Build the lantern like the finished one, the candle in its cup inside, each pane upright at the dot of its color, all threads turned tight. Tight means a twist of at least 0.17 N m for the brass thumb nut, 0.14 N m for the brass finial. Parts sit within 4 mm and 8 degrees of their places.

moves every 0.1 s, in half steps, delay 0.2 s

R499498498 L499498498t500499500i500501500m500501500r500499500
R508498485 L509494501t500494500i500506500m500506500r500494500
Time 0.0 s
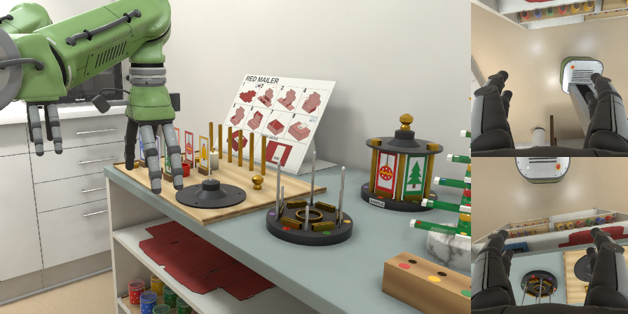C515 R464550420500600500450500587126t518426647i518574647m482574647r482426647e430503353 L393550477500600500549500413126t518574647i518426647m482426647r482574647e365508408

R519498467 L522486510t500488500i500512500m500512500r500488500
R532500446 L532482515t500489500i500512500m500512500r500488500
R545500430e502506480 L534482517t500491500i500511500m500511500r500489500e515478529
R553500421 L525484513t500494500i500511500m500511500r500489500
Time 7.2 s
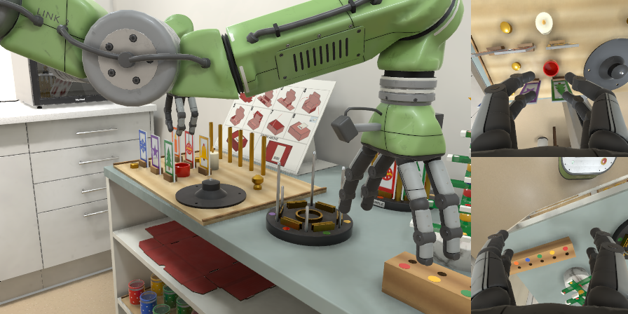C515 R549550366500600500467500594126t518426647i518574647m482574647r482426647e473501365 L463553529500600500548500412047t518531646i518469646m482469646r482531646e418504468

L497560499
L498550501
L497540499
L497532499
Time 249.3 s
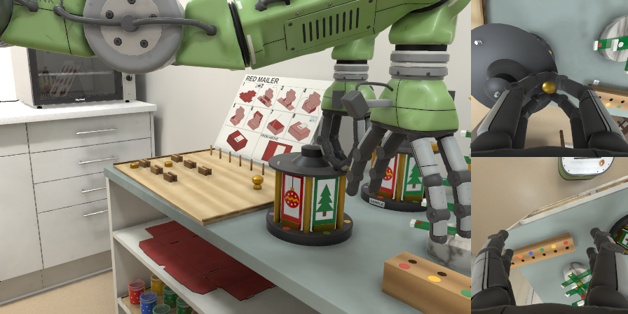C515 R550543365500600500466500594126t518426647i518574647m482574647r482426647e474492363 L551548434500600500574500432000t519504646i518495646m482496646r482505646e475493445

L496498501500498500500t500479487i500532478m500531479r500467478
L496498501500488500500t500486491i500524485m500523486r500476485
L496498501500472500500t500499498i500506496m500505496r500494496
L496498501500440500500t500508501i500493500m500492500r500507500
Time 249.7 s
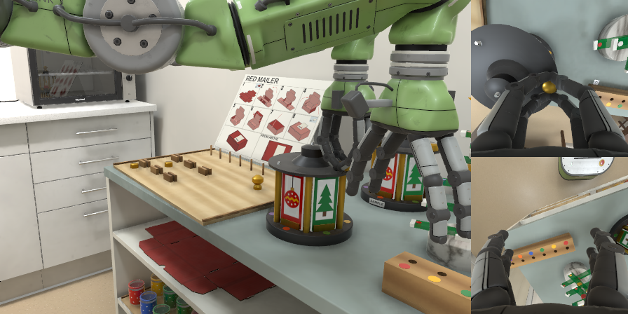C515 R550543365500600500466500594126t518426647i518574647m482574647r482426647e474492363 L551548433500600500575500433000t519504646i518495646m482496646r482505646e475493445

L496498501500408500500t500508501i500491501m500491501r500509500
L498498501500394500500
L498498501500392500500i500495501r500506501
L497498503500392500500m500498500r500502500
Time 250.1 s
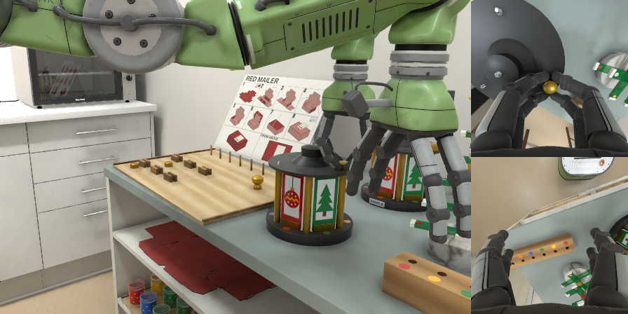C515 R550543365500600500466500594126t518426647i518574647m482574647r482426647e474492363 L551548434500600500595500470004t519511646i518491646m482490646r482509646e475492445

L496498501500394500500
L496498501500392500500
L496498501500392500500
L496498501500392500500
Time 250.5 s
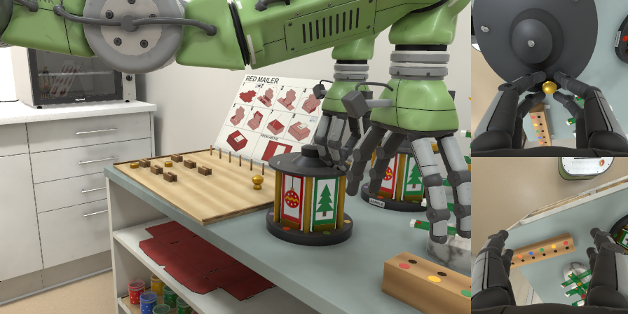C515 R550543365500600500466500594126t518426647i518574647m482574647r482426647e474492363 L551548434500600500582500557012t519514647i518486647m482486647r482514646e475489445

L498498501500394500500
L498498501500394500500e504490499
L498498501500392500500
L496498501500392500500
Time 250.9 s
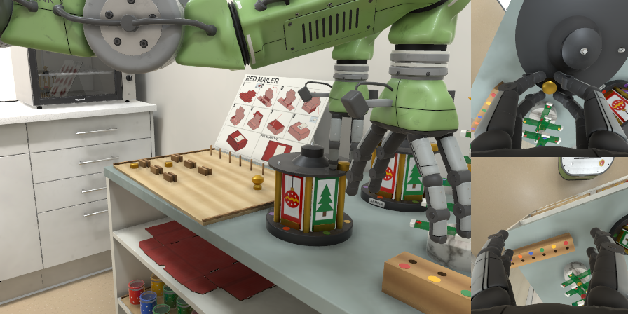C515 R550543365500600500466500594126t518426647i518574647m482574647r482426647e474492363 L551548433499600500516500599012t519514647i518486647m482486647r482514646e475486445

L497496503500392500500
L496498501500392500500
L496498501500392500500
L496498501500392500500
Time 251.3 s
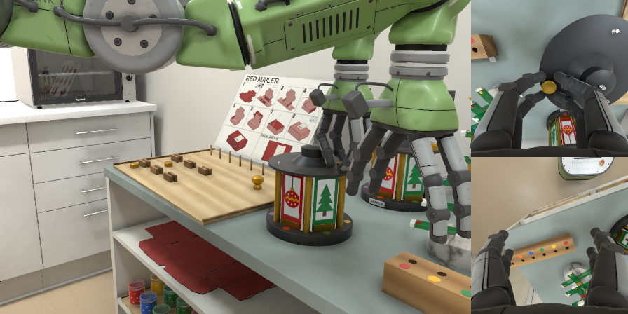C515 R550543365500600500466500594126t518426647i518574647m482574647r482426647e474492363 L551548434499600500439500579012t519514647i518486647m482486647r482514646e475483445

L496498501500392500500
L498498501500394500500
L498498501502392499500
L496498501502392499500
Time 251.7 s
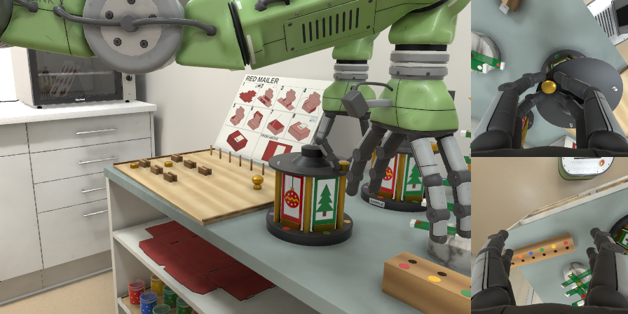C515 R550543365500600500466500594126t518426647i518574647m482574647r482426647e474492363 L551548433499600500400499510012t519514647i518486647m482486647r482514646e475479445

L496498501500392500500
L497498503499394498500
L496498501499392498500
L494500502500392500500
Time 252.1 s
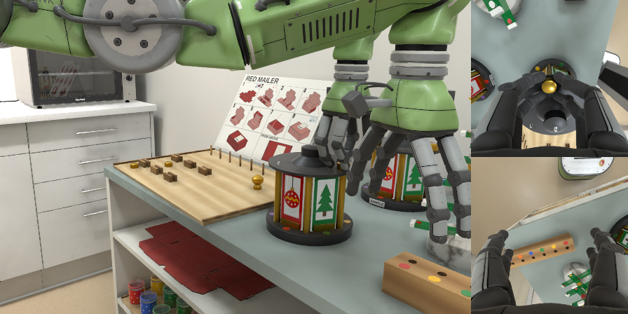C515 R550543365500600500466500594126t518426647i518574647m482574647r482426647e474492363 L551548433500600500424500435012t519514647i518486647m482486647r482514646e475474445

L496498501500392500500
L498498501500392500500
L498498501500400500500
L496498501500438500500
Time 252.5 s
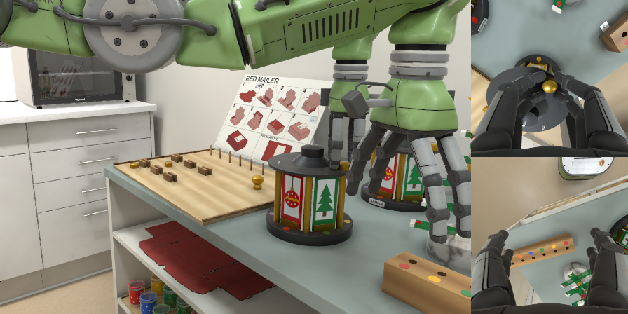C515 R550543365500600500466500594126t518426647i518574647m482574647r482426647e474492363 L551548434500600500485500401012t519514647i518486647m482486647r482514646e475474445

L496498501500478500500
hold
hold
Lt500497500i500503500m500503500r500498500
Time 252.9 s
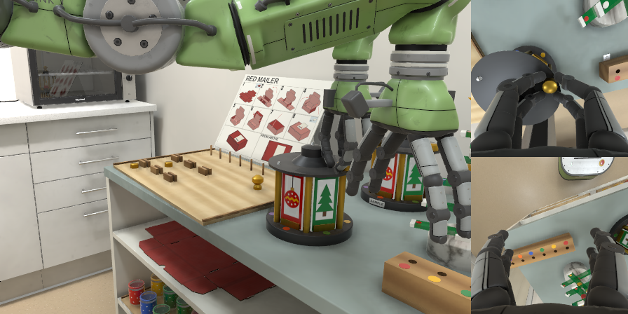C515 R550543365500600500466500594126t518426647i518574647m482574647r482426647e474492363 L551548434500600500533500406012t519514647i518486647m482486647r482514646e475474445

Lt500495500i500505500m500505500r500496500
Li500505500
Lt500495500i500505500m500505500r500496500
Lt500495500i500505500m500505500r500496500
Lt500495500i500505500m500505500r500496500
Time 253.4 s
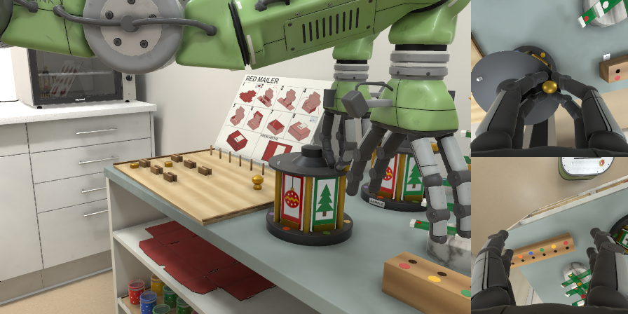C515 R550543365500600500466500594126t518426647i518574647m482574647r482426647e474492363 L551548434500600500533500406004t519510647i518490647m482490647r482511646e475474445

L496498501500506500500m500504500r500496501
L496498501500546500500t500499499i500502499m500501499r500498500
L496500501500588500500t499488494i500518491m500516492r500485493
L496500501499606498500t499480489i500529483m500527484r500474484
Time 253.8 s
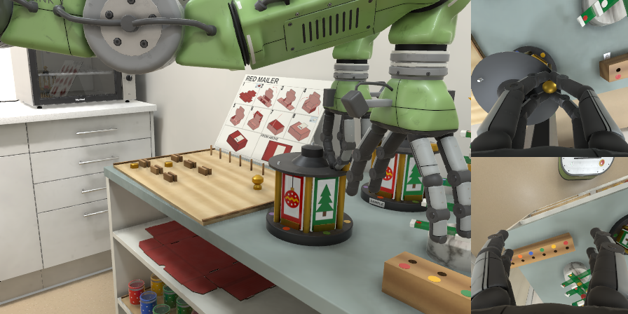C515 R550543365500600500466500594126t518426647i518574647m482574647r482426647e474492363 L551548434500600500527500404000t519506647i518493648m482494647r482508647e475474445

L496498501499608498500t499472482i500540471m500538473r500463473
L496498501500610500500
L496498501500610500500m500535474
L496498501500610500500t500474483
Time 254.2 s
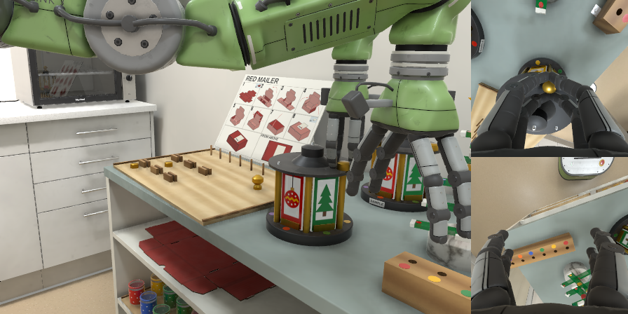C515 R551543365500600500466500594126t518426647i518574647m482574647r482426647e474492363 L551548434500600500451500413000t519503646i518494647m482497645r482506646e474477445

L494498502500610500500
L494498502500610500500
L496498501500610500500
L496498501500610500500
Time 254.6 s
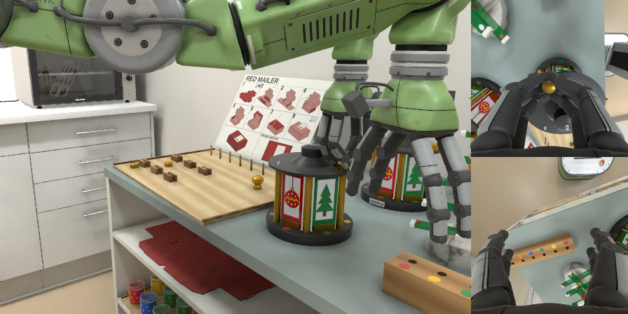C515 R550543365500600500466500594126t518426647i518574647m482574647r482426647e474492363 L551548433500600500405500468000t519503646i518494647m482497645r482506646e474481445

L496498501500608500500
L496498501500610500500
L496498501500610500500
L496498501500610500500
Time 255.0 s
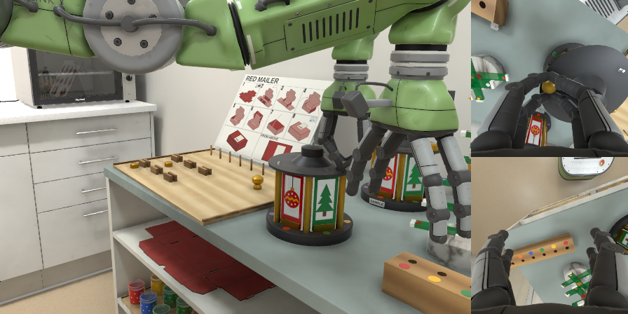C515 R550543365500600500466500594126t518426647i518574647m482574647r482426647e474492363 L551548433500600500417500556000t519503646i518494647m482497645r482506646e474484445

L496498501500610500500
L496498501500610500500
L496498501500610500500
L494498502500608500500
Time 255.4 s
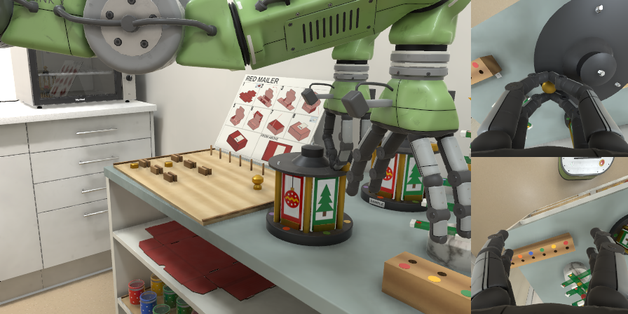C515 R550543365500600500466500594126t518426647i518574647m482574647r482426647e474492363 L551548433500600500486500599000t519503646i518494647m482497645r482506646e474486445

L496498501500608500500
L496498501500610500500
L494498502500610500500
L494498502500610500500
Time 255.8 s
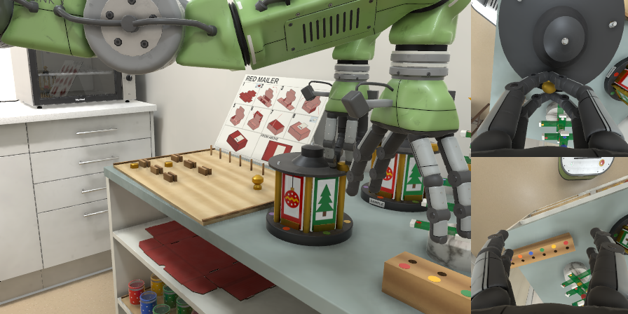C515 R551543365500600500466500594126t518426647i518574647m482574647r482426647e474492363 L551548433499600500563500578000t519503646i518494647m482497645r482506646e475489445

L497498503499610498500
L497498503499610498500
L497498503500610500500
L497498503500610500500
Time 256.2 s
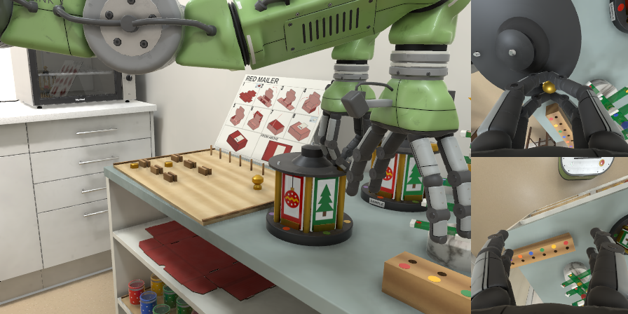C515 R550543365500600500466500594126t518426647i518574647m482574647r482426647e474492363 L551548433500600500600500506000t519503646i518494647m482497645r482506646e475491445

L496498501500602500500
L496498501500564500500
hold
Lt499479488i500533480m500528482r500470482
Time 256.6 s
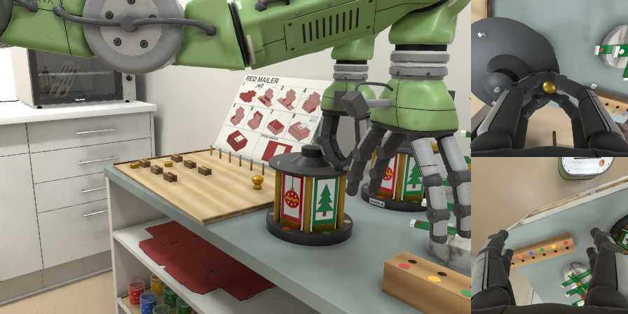C515 R550543365500600500466500594126t518426647i518574647m482574647r482426647e474492363 L551548434500600500577500436000t519503646i518494647m482497645r482506646e475493445

Lt499481489i500530482m500526484r500473484
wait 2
L496498501500490500500t500484491i500527484m500523486r500476486
L496498501500474500500t500497497i500511493m500507495r500491494
L498498501500442500500t500513500i500492498m500489500r500508499
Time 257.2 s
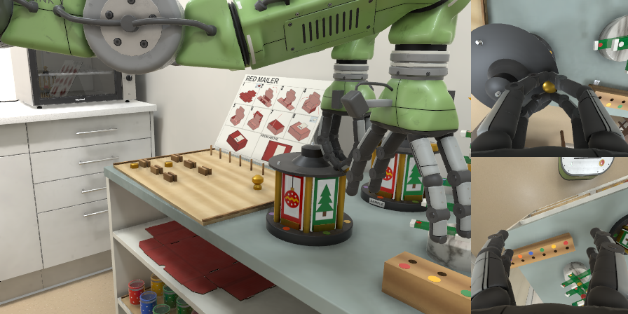C515 R550543365500600500466500594126t518426647i518574647m482574647r482426647e474492363 L551548434500600500574500433000t519503646i518494647m482497646r482507646e475493445

L498498501499414498500t500517501i500485500m500482501r500515501
L496498501499404498500i500485501
L496500501500402500500
L498498501500402500500r500504500
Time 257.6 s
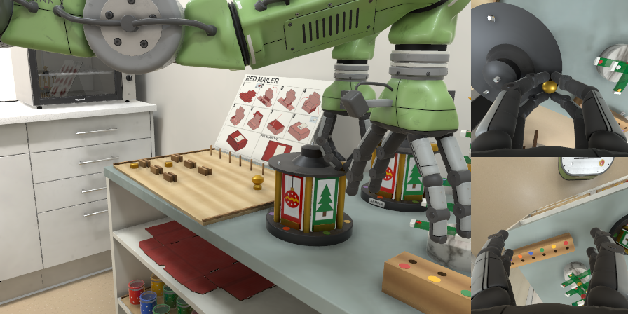C515 R550543365500600500466500594126t518426647i518574647m482574647r482426647e474492363 L551548433500600500595500468008t519513646i518489645m482489645r482512645e475492445

L499498498500402500500
L499498498500400500500
L502496499500400500500
L504498501500402500500
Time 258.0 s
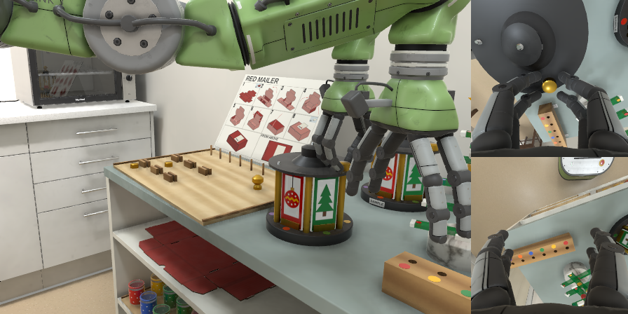C515 R550543365500600500466500594126t518426647i518574647m482574647r482426647e474492363 L551548433500600500592500540026t519521647i518479647m482479647r482521647e475490445

L506496500500408500500
L508496500500442500500
L510496499
L510496497
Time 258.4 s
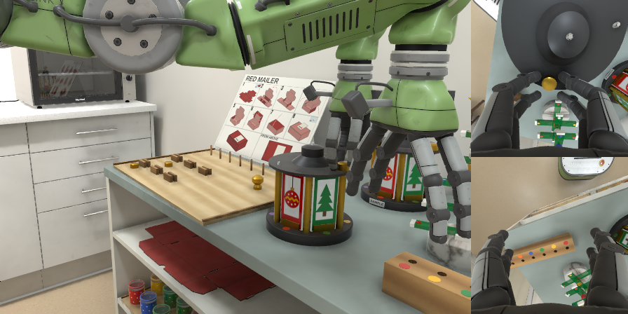C515 R550543365500600500466500594126t518426647i518574647m482574647r482426647e474492363 L553548433499600500541500591026t519521647i518479647m482479647r482521646e476485445

L505496496
hold
L498498501
hold
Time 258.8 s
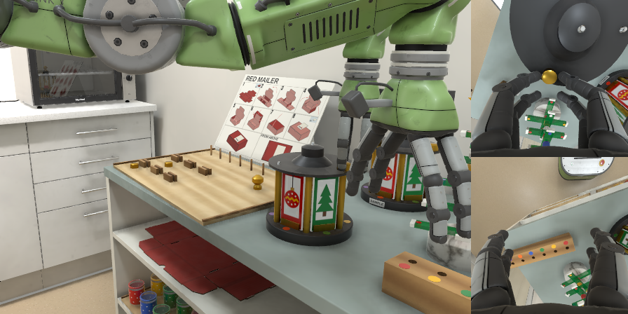C515 R550543365500600500466500594126t518426647i518574647m482574647r482426647e474492363 L555548432499600500533500594026t519521647i518479647m482479647r482521646e479483444

hold
Lt500496500i500503500m500503500r500498500
Lt500494500i500505500m500505500r500495500
Lt500494500i500505500m500505500
Lt500499499i500501500m500505500r500495500
Lm500505500r500495500
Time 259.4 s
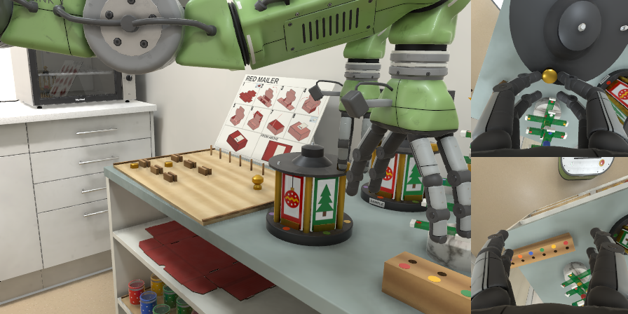C515 R550543365500600500466500594126t518426647i518574647m482574647r482426647e474492363 L556548432500600500534500594023t519519647i518480647m482480647r482520646e479482444

Li500500499m500505500r500495500
Lm500505500r500495500
Lm500505500r500495500
Lt500499500m500505500r500495500
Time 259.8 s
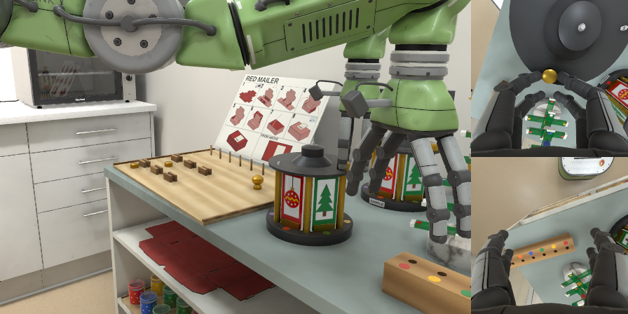C515 R550543365500600500466500594126t518426647i518574647m482574647r482426647e474492363 L556548432500600500534500594023t519519647i518480647m482486647r482514647e479482444

Lm500505500r500495500
Lm500506500r500495500
Lt500495498i500507498m500506497r500494497
Lt500484493i500522491m500520488r500480489
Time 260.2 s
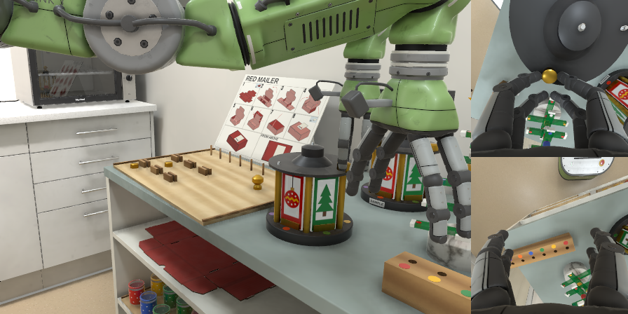C515 R550543365500600500466500594126t518426647i518574647m482574647r482426647e474492363 L556548432500600500534500594023t519519647i518480647m482492647r482509647e479483444

Lt500475487i500534482m500532477r500468478
Lt500472486i500537479m500535475r500466475
Lm500534476r500466476
hold
Lm500533476
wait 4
L496496499
hold
hold
Lt500480491i500529486m500526484r500474484
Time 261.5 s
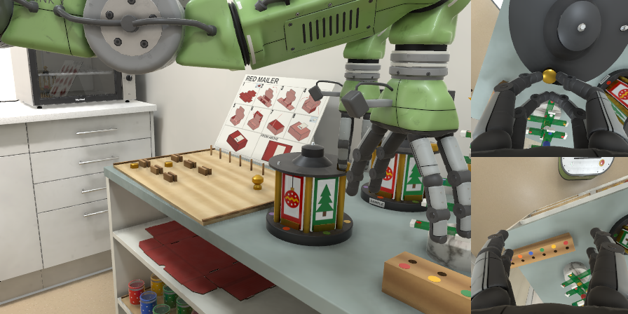C515 R550543365500600500466500594126t518426647i518574647m482574647r482426647e474492363 L556548432500600500534500594018t519516646i518482646m482496645r482505645e479483444

Lt500493498i500511497m500510496r500490496
Lt500501500i500499500m500499500r500501500
Lt500501500r500501500
Lt500501499i500498499m500499499r500501499
Lt500501499i500498499m500498499r500501499
Lt500504499i500495500m500494500r500506500
Lt500505500i500496501m500488501r500512501
Li500498501m500488501r500512501
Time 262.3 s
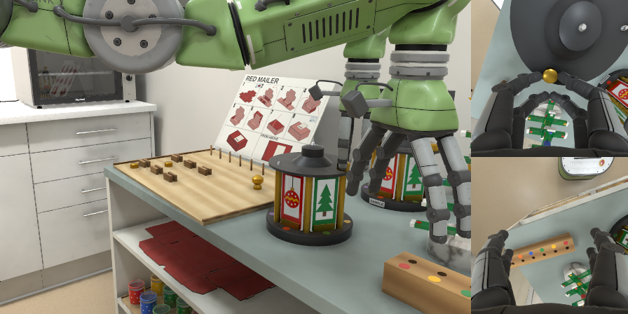C515 R550543365500600500466500594126t518426647i518574647m482574647r482426647e474492363 L555548432500600500534500594025t519520646i518480645m482492645r482508645e479483444

Lt500500501i500501501m500491501r500509501
Lt500497501m500495501
L496496501
L496494501
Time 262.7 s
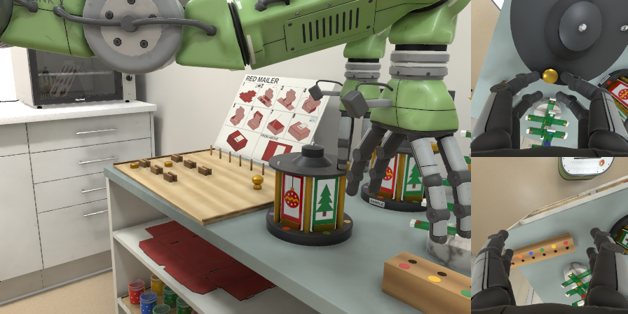C515 R550543365500600500466500594126t518426647i518574647m482574647r482426647e474492363 L555548432500600500534500594031t519524646i518477646m482481646r482520646e479482444

Lm500499500
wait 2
Lt500494500i500505500m500505500r500496500
hold
Lt500494500i500505500m500505500r500496500
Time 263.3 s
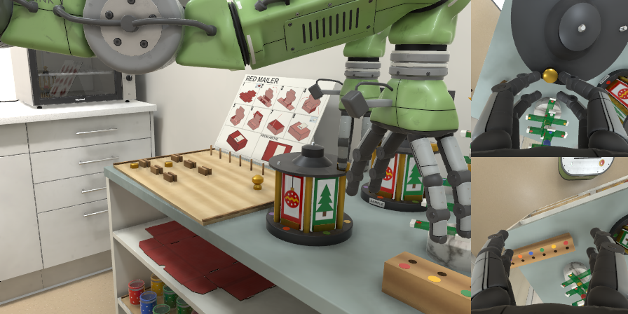C515 R550543365500600500466500594126t518426647i518574647m482574647r482426647e474492363 L555547432500600500534500594027t519521647i518478647m482479647r482521646e479482444

Lt500500499i500502500m500505500r500496500
Li500501500m500505500r500496500
Lm500505500r500496500
Lm500506500r500496501
